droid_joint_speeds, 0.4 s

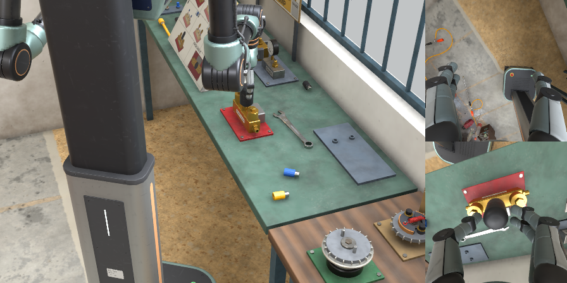R joints -9 2 104 2 -95 -20, 368 -249 124, 0 0 -100, 94 35 0, 50, tips 0 -34 145, 12 33 146, -12 33 146. L joints -25 5 129 0 -89 92, 332 270 195, 25 8 -97, -1 -100 -8, 126, tips 0 75 145, 12 -74 147, -12 -74 147. Torso joints 931. Base. Camera -1138 -524 1043, 78 20 -59, 24 -97 -1

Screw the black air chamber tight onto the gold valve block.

[0.00, 0.00, -0.01, 0.00, 0.01, -2.08, 0.77, 0.000, 0.029, -0.005, 0.000, -0.024, -0.002, 0.000, -0.021, -0.002, 0.00, 0.00, 0.00, 0.00, 0.00, 0.00, 0.00, 0.000, 0.000, 0.000, 0.000, 0.000, 0.000, 0.000, 0.000, 0.000, 0.000, 0.000, 0.000, 0.000]
